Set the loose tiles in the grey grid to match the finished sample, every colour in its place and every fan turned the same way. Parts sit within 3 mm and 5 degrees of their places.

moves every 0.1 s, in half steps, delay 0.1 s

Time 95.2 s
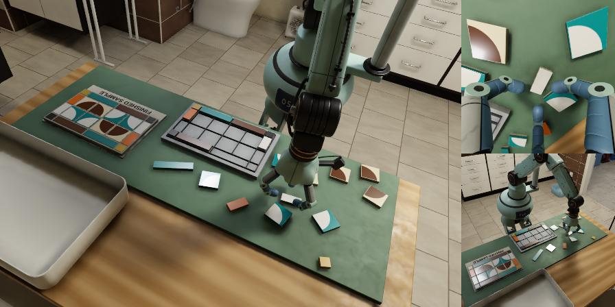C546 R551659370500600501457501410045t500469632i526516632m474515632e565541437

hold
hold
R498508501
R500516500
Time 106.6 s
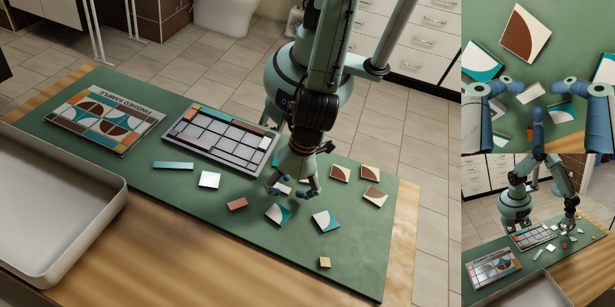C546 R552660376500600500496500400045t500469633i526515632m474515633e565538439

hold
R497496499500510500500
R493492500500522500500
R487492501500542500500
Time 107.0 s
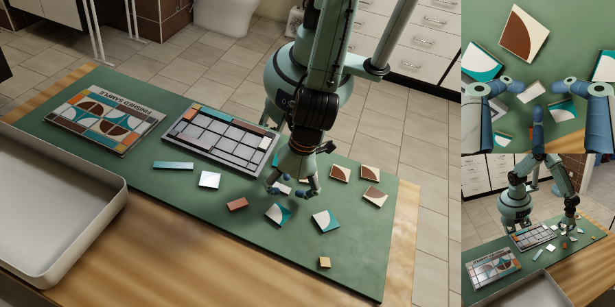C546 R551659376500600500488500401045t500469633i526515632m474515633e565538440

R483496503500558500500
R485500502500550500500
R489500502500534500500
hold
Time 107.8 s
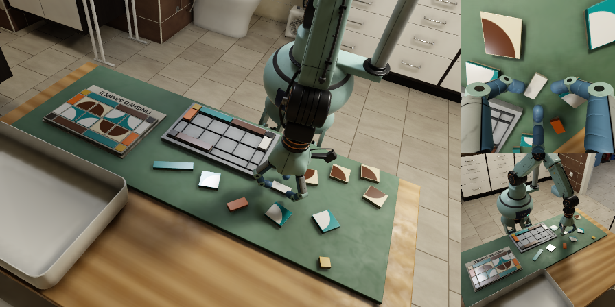C546 R548659377500600500453500412045t500469633i526515632m474515633e563538440

R499528498
R499526498
R500516500
hold
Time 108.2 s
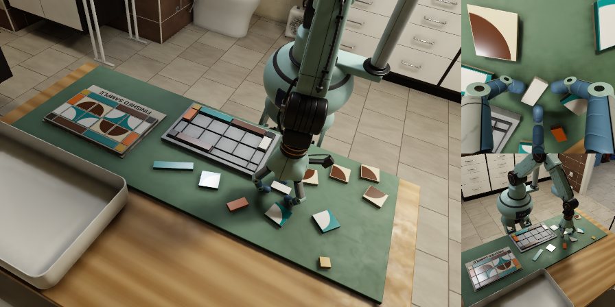C546 R548663377500600500453500412045t500469633i526515632m474515633e563540438

hold
R500498500t500503500i496497500m504497500
R500496500
Rt500505500m504497500
Rt500505500i496498500m504497500
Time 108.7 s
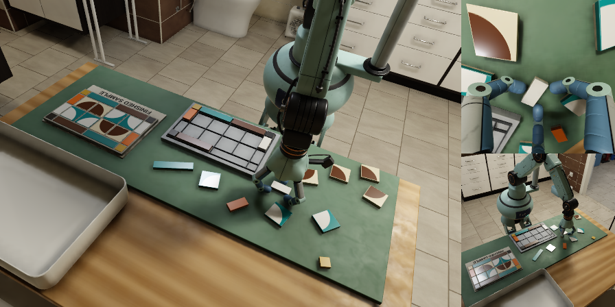C546 R548663377500600500453500412038t500472633i523513632m477513633e563540438

Rt500505500i496498500m504498500
Ri496498500m504498500
Rt500498500i496498500m505498500
Ri501500500m505497500
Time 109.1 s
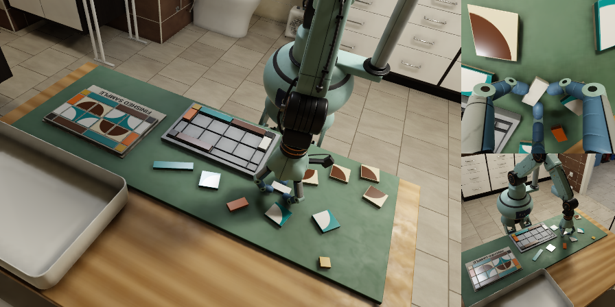C546 R548663377500600500453500412031t500476633i520512633m480512633e563540438

hold
Rt500501499i500499499m501499499
Rt500504498i496497498m502498498
Rt500506497i492496496m504497496
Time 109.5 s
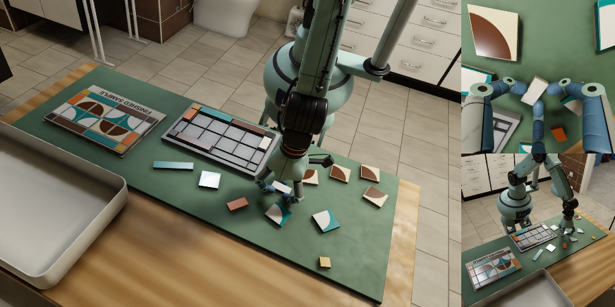C546 R548663377500600500453500412029t500474633i520511632m484510633e563540438

Rt500507497i492496496m506496495
Ri494496497
Rt500506498m505495497
Ri498496499
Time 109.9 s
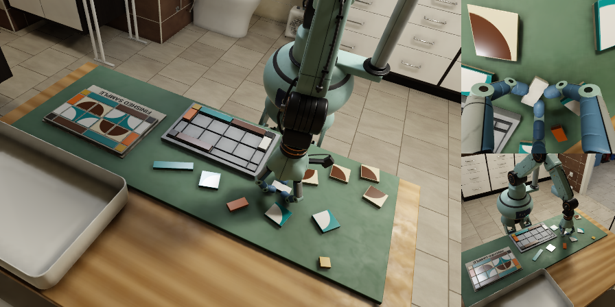C546 R548663377500600500453500412023t500476632i514510630m486510631e563540438

Ri496496498m504495498
hold
R500494500
R500490500
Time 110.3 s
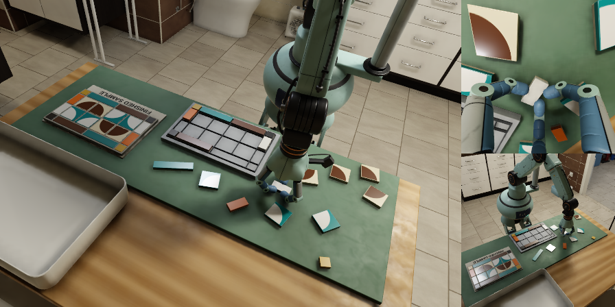C546 R548663377500600500453500412022t500476632i513510631m488510631e563540438

R500482500
R498474501500502500500
R489466509498510501500
R477462519498518501500
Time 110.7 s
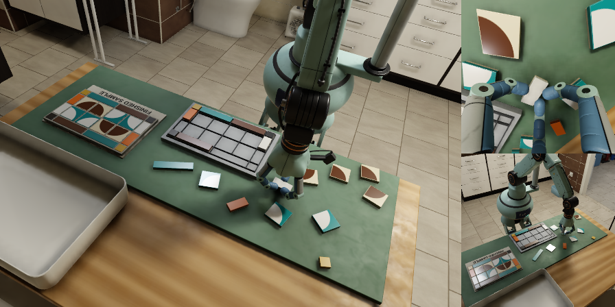C546 R547658377500600500452500412020t500476633i512510630m488510631e563537441

R452470537499534498500
R429482553498550497500
R412492566498560497500
R404498573496560498500
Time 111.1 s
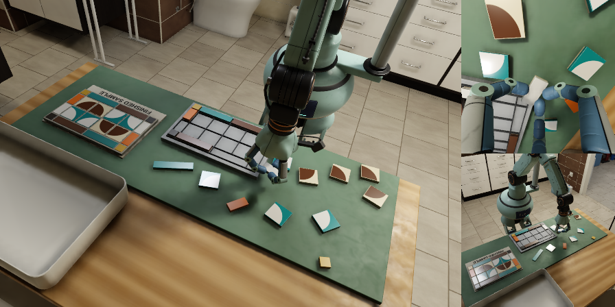C546 R538653384501600498432499427020t500476633i512510630m488510631e560533447

R399500576496562498500
R397500577498562497500
R399500576497560495500
R397500577497562495500
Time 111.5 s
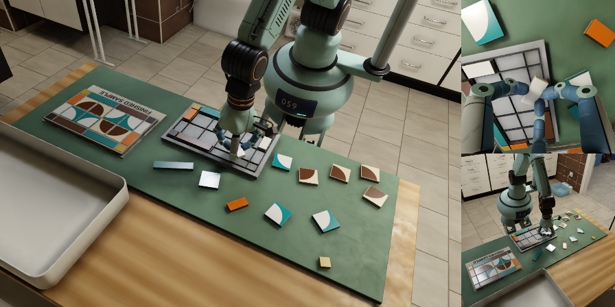C546 R516653400502600495406500465020t500476633i512510630m488510631e551530455

R399500576500562496500
R401500575500562496500
R406500569499560494500
R419502559499554494500
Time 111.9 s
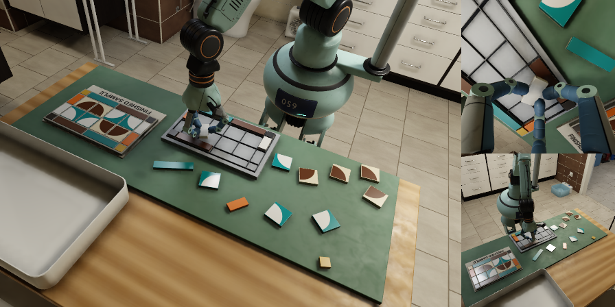C546 R491652419504600491402505517020t500476633i512510630m488510631e539531464

R445510541501540497500
R466516525502526499500
R486512511500512500500
hold
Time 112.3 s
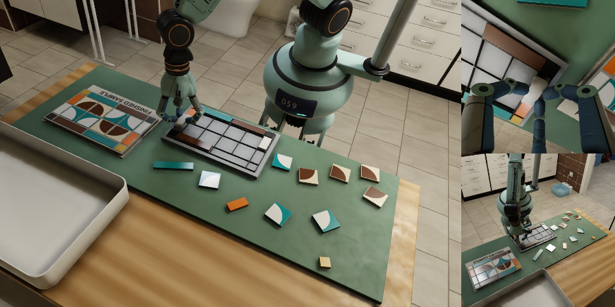C546 R480655427504599490410508543020t500476633i512510630m488510631e533534466

hold
hold
R498508497497500502500
R495518496492502502500
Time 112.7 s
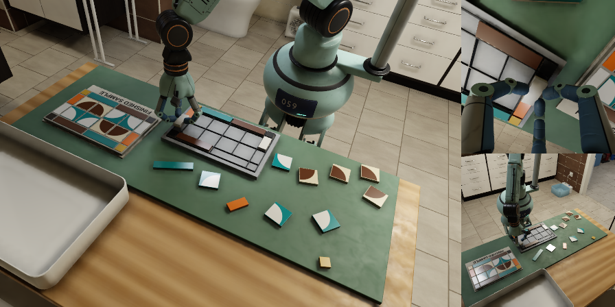C546 R480655427504599489410508543020t500476633i512510630m488510631e533534466

R496518498
R500512500
R501504502
R500500504
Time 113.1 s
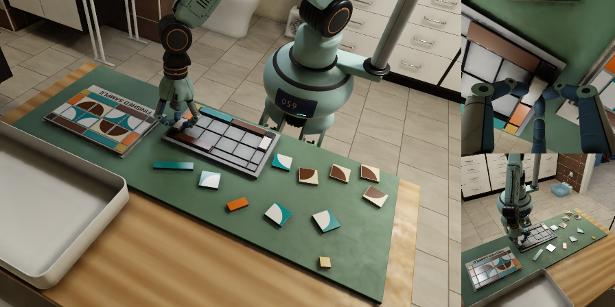C546 R480658426503599486410509544020t500476633i511510630m488510631e532535465

R499500506
R499500506501500502500
R499502503511500507500
R502502499521500511500
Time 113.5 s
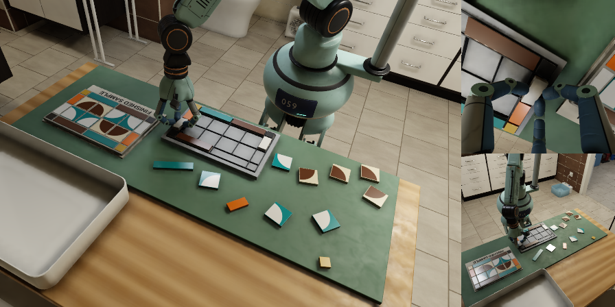C546 R479658427502599487410507544020t500475633i511510630m489509631e533535465

R501502497517500508500
hold
R498500501
hold
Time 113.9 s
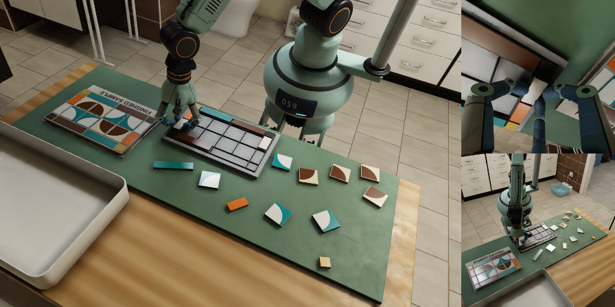C546 R480659427497600497410499544020t500475633i511509630m489509631e534535463

Rt500505498i499498499m501497498
Rt500502499i500499499m500499499
Rt500499500i501501500m499501500
Rt500497500i503502500m497502500
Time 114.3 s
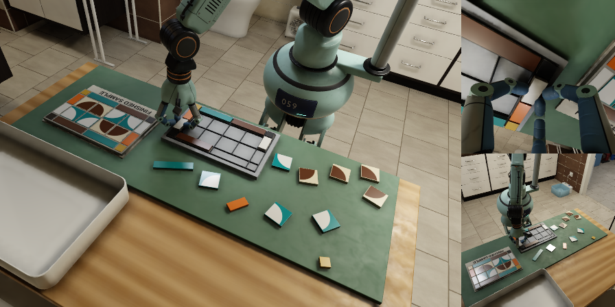C546 R480659427497600497410499544020t500475633i511509630m489510630e534535463

Rt500495500i505503500m495503500
Rt500490501i512506501m487506501
Rt500491502i512505502m487505502
Rt500496500m490503502
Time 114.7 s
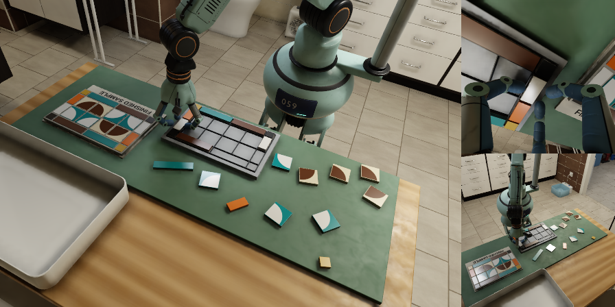C546 R479659427497600497410499544041t500466634i521514631m479514631e534535463

Rt500503499m495501501
Ri503500501
hold
R500498500
